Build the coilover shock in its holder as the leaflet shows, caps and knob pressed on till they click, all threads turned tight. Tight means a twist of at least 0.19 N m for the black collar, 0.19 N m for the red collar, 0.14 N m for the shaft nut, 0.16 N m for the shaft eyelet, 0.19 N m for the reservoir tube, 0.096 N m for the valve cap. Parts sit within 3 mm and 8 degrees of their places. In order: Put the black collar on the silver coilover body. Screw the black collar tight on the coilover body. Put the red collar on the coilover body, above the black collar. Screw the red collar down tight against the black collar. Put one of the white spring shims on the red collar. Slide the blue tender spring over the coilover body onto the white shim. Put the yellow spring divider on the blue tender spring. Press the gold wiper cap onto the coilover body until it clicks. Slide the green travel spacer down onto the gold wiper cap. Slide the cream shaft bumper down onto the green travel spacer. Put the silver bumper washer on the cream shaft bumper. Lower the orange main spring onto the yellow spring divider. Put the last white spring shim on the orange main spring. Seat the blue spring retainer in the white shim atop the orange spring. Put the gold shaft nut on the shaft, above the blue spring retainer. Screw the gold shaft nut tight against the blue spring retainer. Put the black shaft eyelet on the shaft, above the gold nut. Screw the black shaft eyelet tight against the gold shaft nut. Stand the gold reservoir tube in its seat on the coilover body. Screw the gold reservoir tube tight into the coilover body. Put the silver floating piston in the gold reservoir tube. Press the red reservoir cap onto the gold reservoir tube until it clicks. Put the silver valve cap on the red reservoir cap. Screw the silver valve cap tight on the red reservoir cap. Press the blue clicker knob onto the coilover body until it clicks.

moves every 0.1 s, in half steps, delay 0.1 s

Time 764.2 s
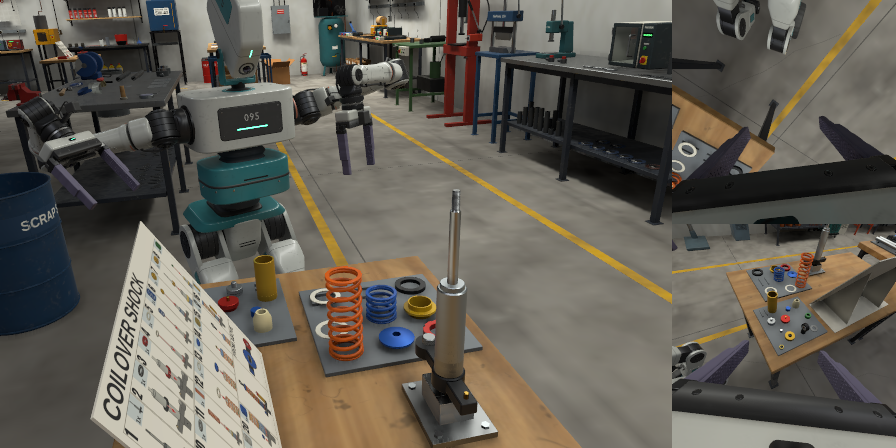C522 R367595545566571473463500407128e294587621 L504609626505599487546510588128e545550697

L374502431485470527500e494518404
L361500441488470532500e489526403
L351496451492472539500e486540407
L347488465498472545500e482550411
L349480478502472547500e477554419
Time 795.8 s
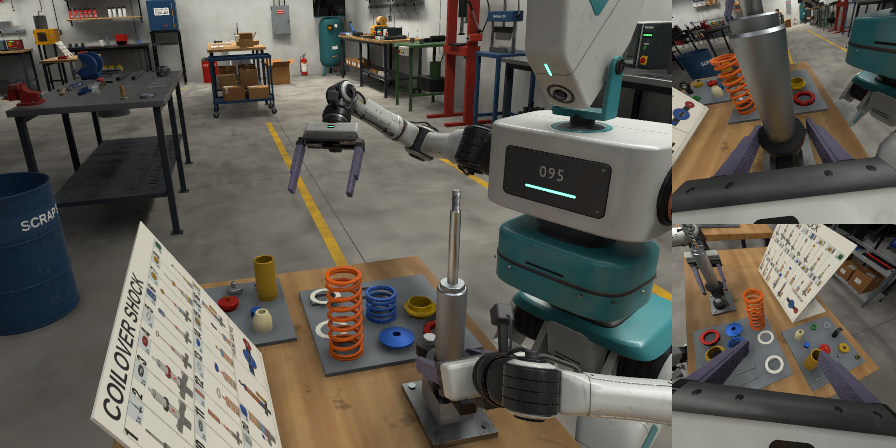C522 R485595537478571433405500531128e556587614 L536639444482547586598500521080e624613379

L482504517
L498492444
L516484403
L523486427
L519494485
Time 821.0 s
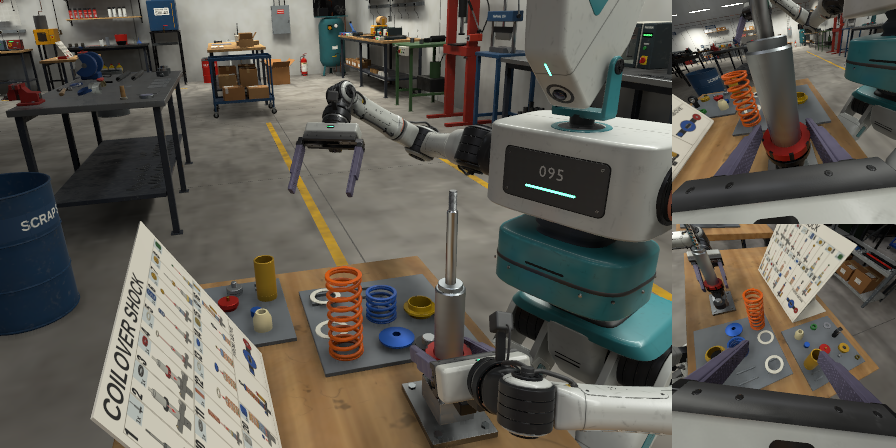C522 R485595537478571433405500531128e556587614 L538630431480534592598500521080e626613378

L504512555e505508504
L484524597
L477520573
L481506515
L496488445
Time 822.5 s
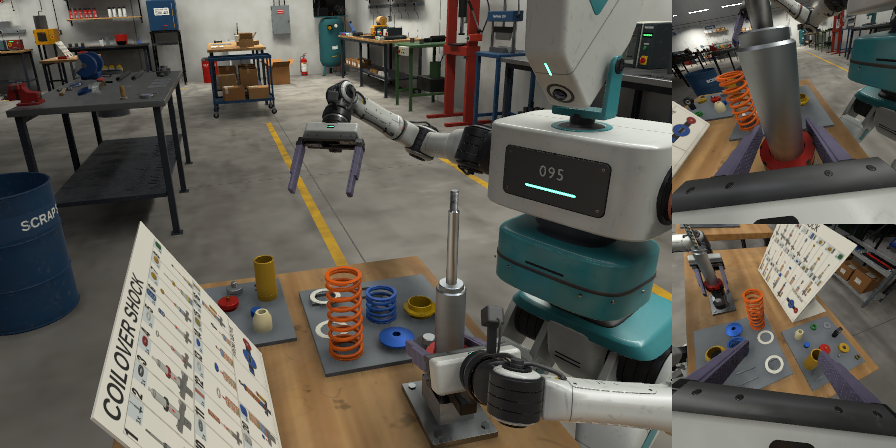C522 R485595537478571433405500531128e556587614 L536632437481534592598500520080e624613379

L521494484
L503512554
L484522597
L478520575
L481506515
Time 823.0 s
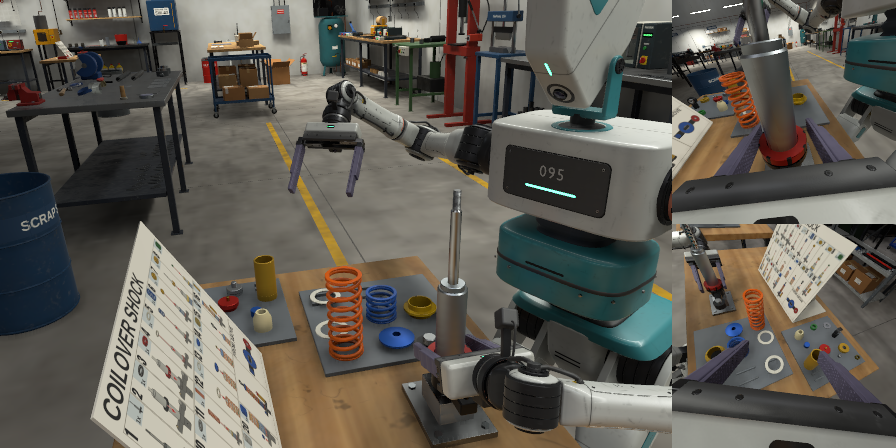C522 R485595537478571433405500531128e556587614 L536633445481535592598500520080e624616381

L497488442
L516476403
L523480427
L523490476
L514500501
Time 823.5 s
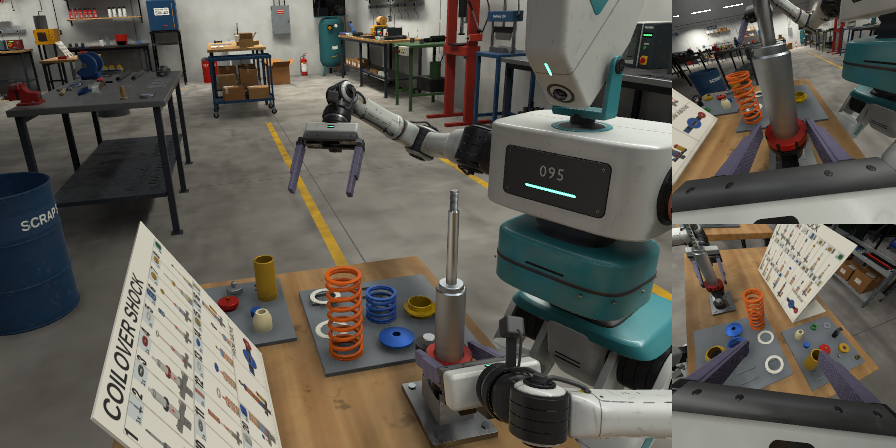C522 R485595537478571433405500531128e556587614 L539630431480534592598500521080e627613378

hold
hold
L492514555
L481526600
L477522577
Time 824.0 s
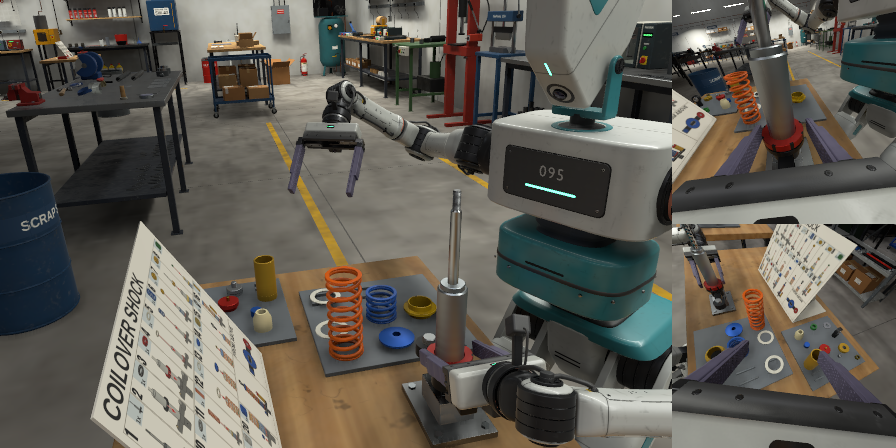C522 R485595537478571433405500531128e556587614 L538632438480534592598501521080e625615380

L482508517
L497490446
L515476404
L523478427
L522492485
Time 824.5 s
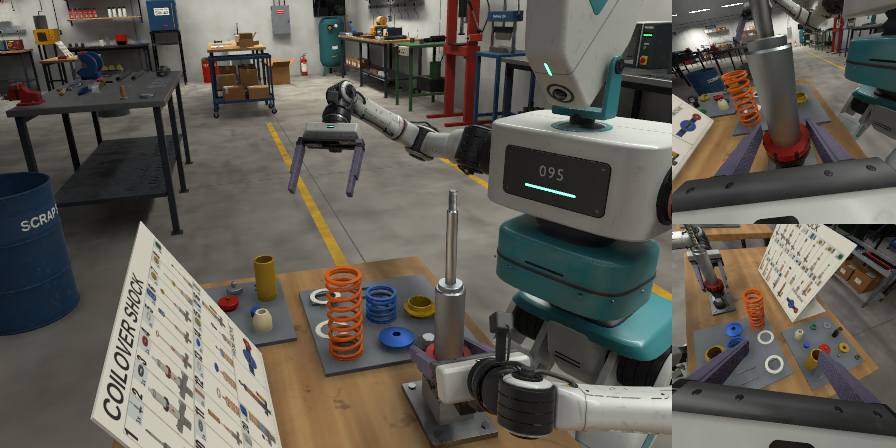C522 R485595537478571433405500531128e556587614 L538630431480534592598500521080e626613378

L504514555e506510503
L483524595
L479522572
L479506516
L496488445
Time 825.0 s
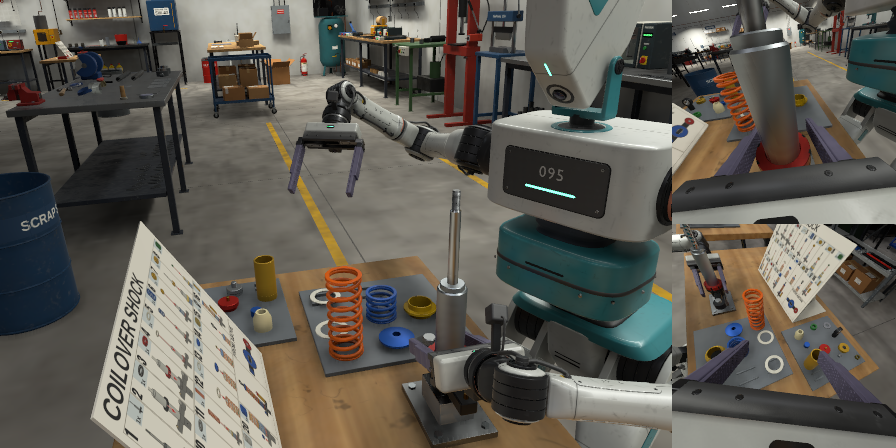C522 R485595537478571433405500531128e556587614 L535634444481535592598500520080e623615381

L516476403
L523478427
L522492485
L504512555
L483524595
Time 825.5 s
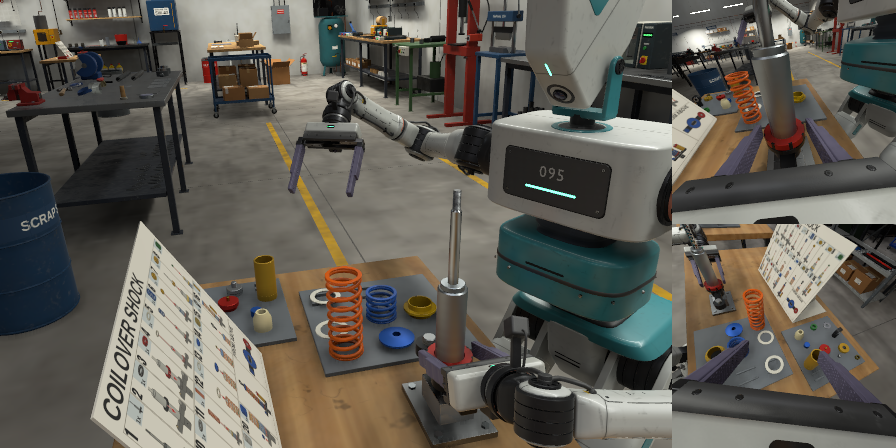C522 R485595537478571433405500531128e556587614 L538631436480534592598501521080e627614378

L477520573
L481506515
L496488445
L516476403
L523478427
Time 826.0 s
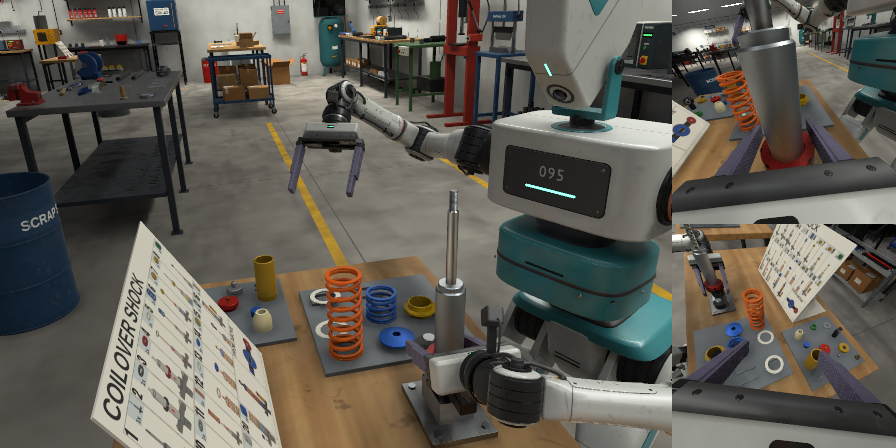C522 R485595537478571433405500531128e556587614 L536632437481535592598500520080e624613379

L521492484
L503514554
L484524597
L480518574
L481506515
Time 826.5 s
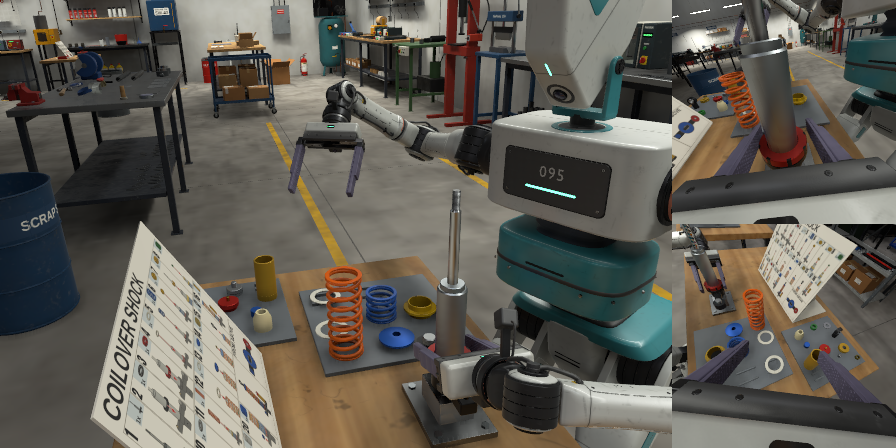C522 R485595537478571433405500531128e556587614 L536633444481534592598500521080e624616381

L495488443
L516476403
L523480427
L521492484
L503514554
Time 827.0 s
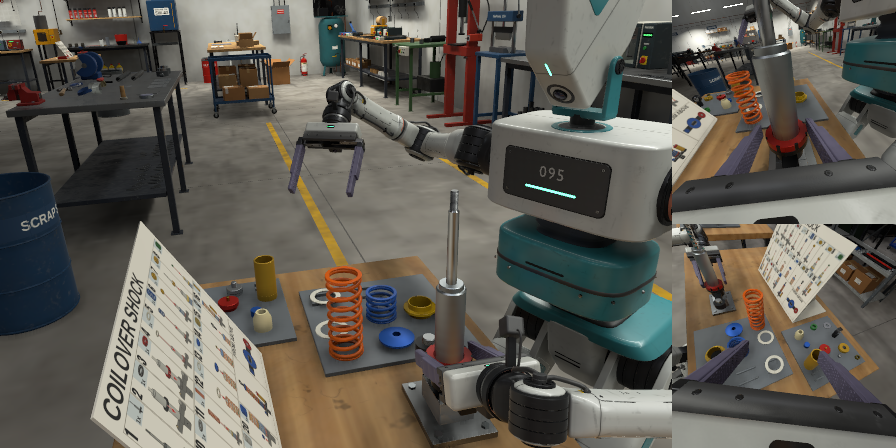C522 R485595537478571433405500531128e556587614 L538630431480534592598500521080e627613378

L483524595
L478520575
L482506517
L497488446
L516478406e511468475
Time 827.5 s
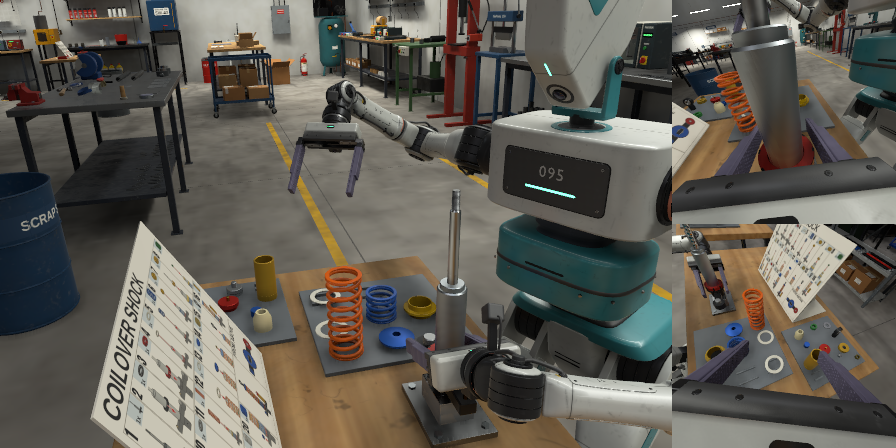C522 R485595537478571433405500531128e556587614 L535633443481534592598500520080e623615380

L513482438
L505496493500498500500
L501504513500486500500
L498504508500472500500
L495502498500458500500
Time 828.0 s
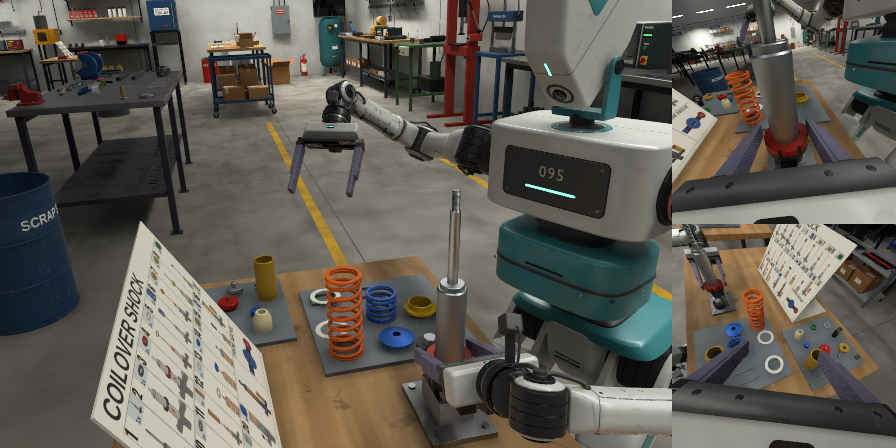C522 R485595537478570433405500531128e556587614 L537631435470534589595500532080e632614377

L491500496500446500500
L492500493500440500500
L492500493500442500500
L493498495501454502500
L495496496501466502500
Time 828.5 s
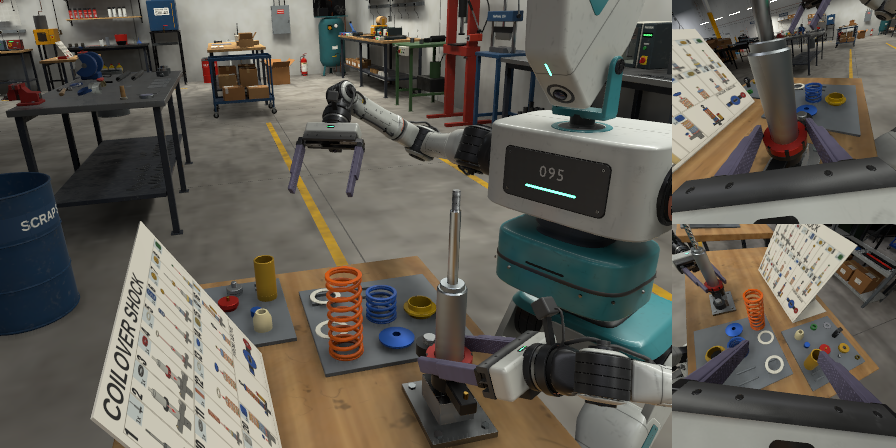C522 R485595537478570433405500531128e556587614 L535631433431535563568500574080e655611374

L499498498503482501500
hold
L498500501500500500500
hold
L500500500
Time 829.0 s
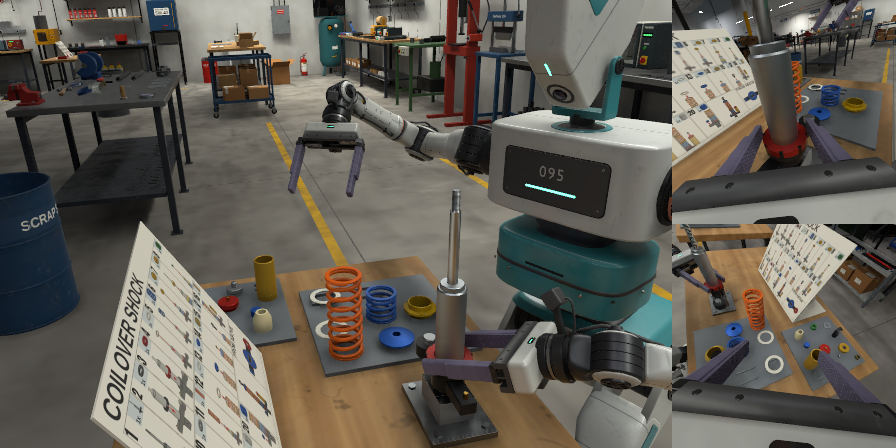C522 R485595537478571433405500531128e556587614 L534631433426534558562500579080e657610374

L500502500500500500460
L500500500500500500460
L500500500500500500460
L499500498500500500460
L499500498500500500490
